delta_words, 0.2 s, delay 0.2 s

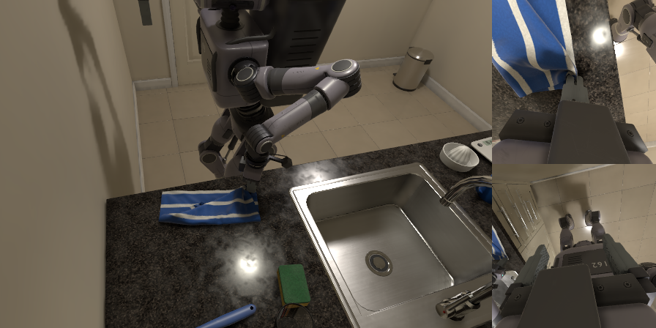R -288 402 985, 0 100 0, -29 0 96, 94. L 73 743 579, -2 100 0, 26 0 97, 2. Camera 1677, 5 74 67, 100 -7 0

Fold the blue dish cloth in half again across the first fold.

R right 0 L right 1 up 5 near 2 open 1
